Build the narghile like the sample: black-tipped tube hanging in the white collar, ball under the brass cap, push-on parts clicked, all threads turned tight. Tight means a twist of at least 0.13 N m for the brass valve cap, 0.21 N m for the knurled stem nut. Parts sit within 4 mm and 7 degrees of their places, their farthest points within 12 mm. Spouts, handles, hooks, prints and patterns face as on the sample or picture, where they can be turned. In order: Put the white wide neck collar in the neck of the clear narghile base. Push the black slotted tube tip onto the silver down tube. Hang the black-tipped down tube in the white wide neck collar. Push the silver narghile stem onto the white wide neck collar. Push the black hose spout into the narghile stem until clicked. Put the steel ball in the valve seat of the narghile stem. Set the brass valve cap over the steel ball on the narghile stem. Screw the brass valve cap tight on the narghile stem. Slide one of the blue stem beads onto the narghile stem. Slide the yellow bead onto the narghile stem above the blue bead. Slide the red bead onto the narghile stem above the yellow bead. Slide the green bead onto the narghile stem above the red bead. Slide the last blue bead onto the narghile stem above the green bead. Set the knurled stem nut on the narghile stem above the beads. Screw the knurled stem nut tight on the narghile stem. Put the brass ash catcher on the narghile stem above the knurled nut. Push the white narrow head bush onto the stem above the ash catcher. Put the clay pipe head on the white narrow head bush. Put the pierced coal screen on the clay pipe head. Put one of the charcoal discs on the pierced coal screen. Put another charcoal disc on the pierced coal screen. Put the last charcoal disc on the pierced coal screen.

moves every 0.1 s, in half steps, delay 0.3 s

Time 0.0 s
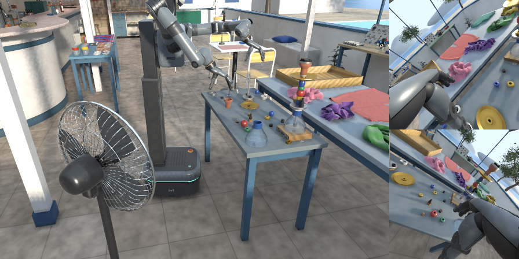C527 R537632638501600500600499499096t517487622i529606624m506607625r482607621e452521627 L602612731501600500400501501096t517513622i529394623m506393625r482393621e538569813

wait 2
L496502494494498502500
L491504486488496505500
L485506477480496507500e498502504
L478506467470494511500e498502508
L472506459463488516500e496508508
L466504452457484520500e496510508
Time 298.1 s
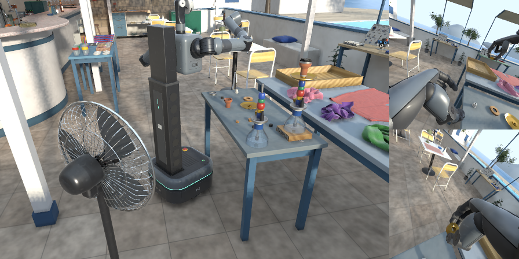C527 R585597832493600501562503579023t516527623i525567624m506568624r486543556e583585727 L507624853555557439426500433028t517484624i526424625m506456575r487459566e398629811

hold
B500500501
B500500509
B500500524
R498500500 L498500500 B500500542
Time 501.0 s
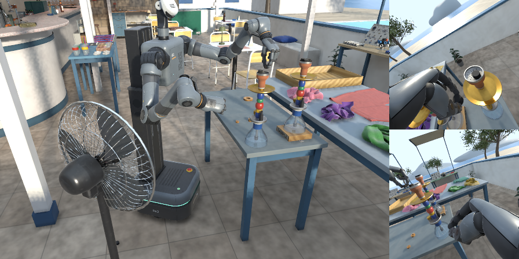C527 R528624545524558578596500471000t516540623i524551625m506544568r487541561e442647570 L596592614491600496448499585008t516471624i525437625m506455564r487458557e548597697

L497496478
L500500494498502500500
L500500500
hold
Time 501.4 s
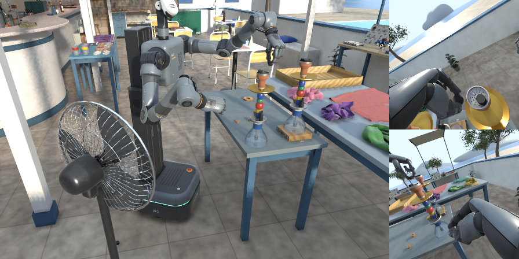C527 R528624545524557578596500471000t516540623i524551625m506544568r487541561e442647570 L596586599492600497455499589008t517471624i525437625m506455564r487458558e545584685

hold
hold
hold
hold
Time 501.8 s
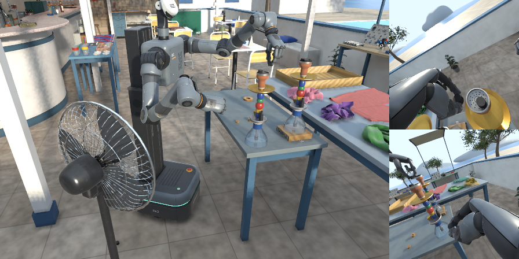C527 R528624545524557578596500471000t516540623i524551625m506544568r487541561e442647570 L596586598492600496456500590008t518471624i525437625m506455564r487458558e545584684

L488504497498500498500
L474508491496500496500
L472516491
L478520493
L488524495
L496526498t501493498
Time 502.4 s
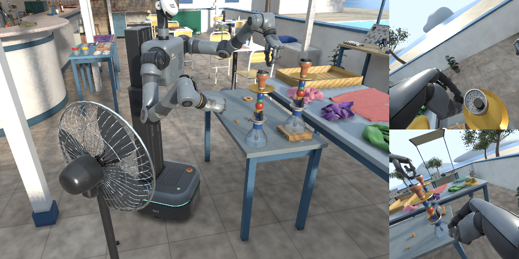C527 R528624545524557578596500471000t516540623i524551625m506544568r487541561e442647570 L594587597493600495456502590008t518471624i525437625m506455564r487458558e545587685

L500524500
L500520502t501494499i500506498
L500510500t501498500i500502500
L500502500500498500500t501500500i500499500
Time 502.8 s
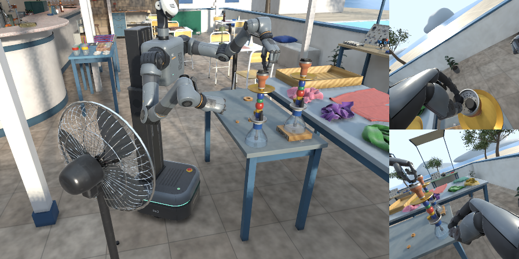C527 R528624545524557578596500471000t516540623i524551625m506544568r487541561e442647570 L590592596493600494456502590008t518471624i525437625m506455564r487458558e545592686

Lt500501500i500498500
Lt500502500i500498500
Lt500502500i500498500
Lt500506500i500494500m500500502r500501501
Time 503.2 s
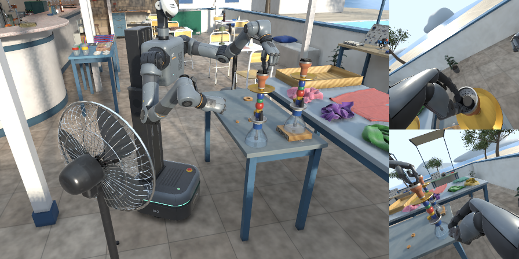C527 R528624545524557578596500471000t516540623i524551625m506544568r487541561e442647570 L591594596493600494456502590010t517472624i525436626m506455564r487458558e545594687

Lt500505500i501495500m500501505r500501504
Ri500497499 Li500497500m500501507r500501505
Lt499500500m500501507r500501506
R498500500500502500500 L500498500t499500500m500500505r500501505
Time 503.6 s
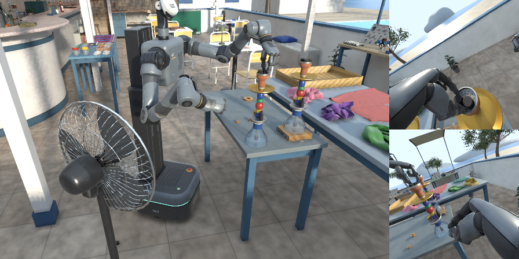C527 R528624545524557578596500471000t516540623i524551625m506544568r487541561e442647570 L591594596493600494455502589014t517475624i525433626m506455565r487458558e545594687

R496504500498504502500t501496501i500504501m500500502r500500502 L500484500t499502500i500498500m500500503
R490510502494508508500t501484501i502517501m500500504r500499504 L502470504498500500500t500502500m500500502
R482518503491512514500t501476501i503525501m500500506r500499505 L517474521492494504500r500500501
R476528505489516519500t500479500i502522500r500499504 L532490541484488511500
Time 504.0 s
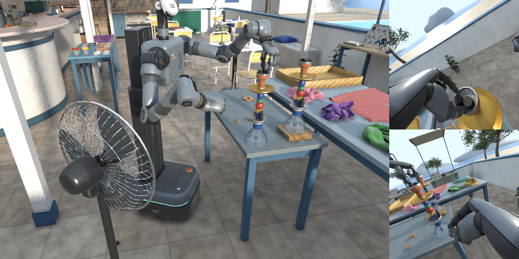C527 R528624545524557578595500470000t516540623i524551625m506544568r487541561e442647570 L591594596493600494455502589018t517478624i526430626m506457573r487459565e545594687

R476534507485520523500i501513499 L541510560479484515500t500505500i500495500
R476536507483522525500 L541524572477482517500
R478538509485522525500 L534528579475482519500i500496499
R478540509485520525500 L524526581475482519500
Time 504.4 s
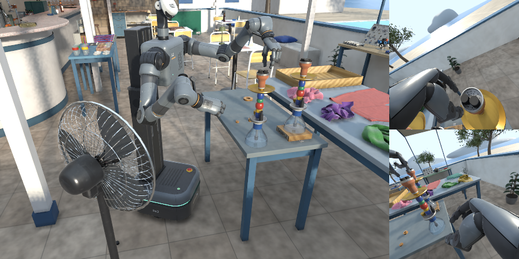C527 R525629545525564572592507462021t517520624i526572626m506544574r487540566e436648572 L594590600490599488451506587021t517479624i526428626m506457575r487460567e546594689

R480542507485520525500 L516524585475482517500
R482544507485522525500 L508520588477482517500
R486546509485522525500 L502516588477482519500
R488546507483520525500 L496514588477482519500
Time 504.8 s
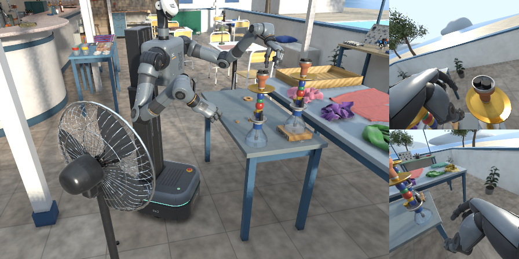C527 R520638546523577560582518445028t516515623i526577625m506544575r487540566e427648575 L601595616480592468438514578027t516484624i526424625m506457575r487460567e546608703

R488548503485520525500 L488512587475484519500
R486550501485520525500 L484510585475484517500
R484550499485520525500 L480508585477482517500
R484548497485522525500 L476506585477482519500
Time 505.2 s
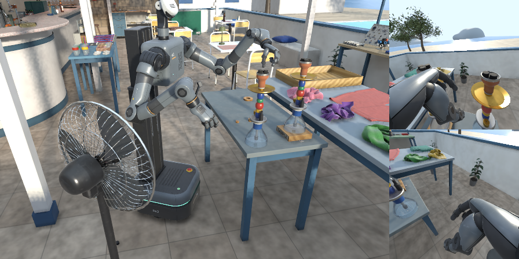C527 R516648547516587547567525430029t516515623i526577625m506544575r487540566e421647576 L602598635474581448426518565028t516484624i526423625m506457575r487460567e540623715

R482550495485522525500 L470504581477484519500
R480548493485520525500 L468504580477484519500
R482542493487518521500 L464504580475484519500
R484536493489514519500 L461502578475484519500
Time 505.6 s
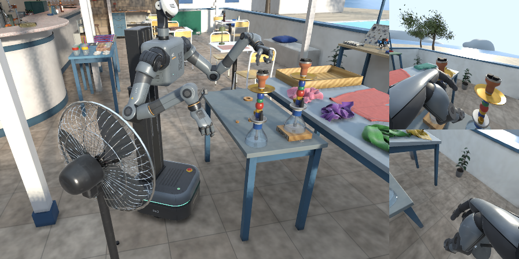C527 R513659547506593536550528418029t516515623i526577625m506544575r487540566e418646576 L598599653473566430416518550028t516484624i526423625m506457575r487460567e530636725

R488526495493510514500 L459502576475484517500
R492514496496506508500 L457502574475482517500
R496506498 L453502572477482519500e436534497
L453500568477484519500
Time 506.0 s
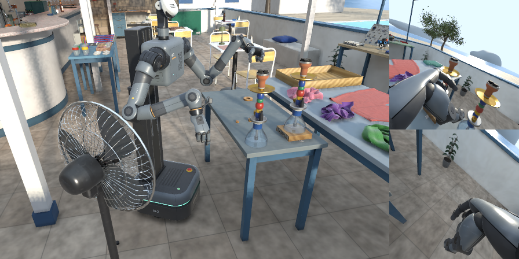C527 R508669545495596526533526409029t516515623i526577625m506544575r487540566e418645575 L590600670475548416407514535028t516484624i526423625m506457575r487460567e517646730

R498500500 L457502558479486515500e440522503
L464502548483490513500e441514525
L473500533486494509500e457508524
L483500521492496506500
